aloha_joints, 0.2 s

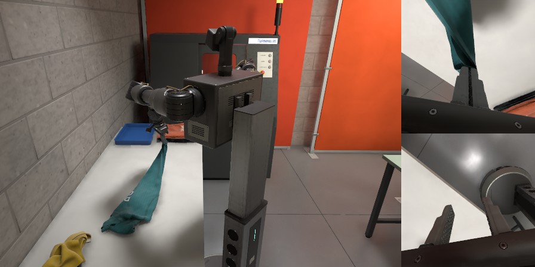R joints 101 59 -125 128 -66 -11 59, 374 -380 272, 0 0 -100, -99 -10 0, 46. L joints 88 -8 -121 65 -48 14 65, 553 -70 222, -1 -24 -97, 97 -24 4, 2. Torso joints 944. Base. Camera -646 955 934, 60 -70 -39, -75 -66 1
[1.537, -0.138, -2.103, 1.135, -0.833, 0.249, 1.133, 0.02, 1.770, 1.032, -2.186, 2.236, -1.152, -0.184, 1.032, 0.42, 0.944, 0.000, 0.000, 0.000]

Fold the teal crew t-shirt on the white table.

[1.537, -0.134, -2.103, 1.139, -0.831, 0.248, 1.131, 0.00, 1.771, 1.026, -2.184, 2.234, -1.154, -0.181, 1.036, 0.42, 0.944, 0.000, 0.000, -0.051]
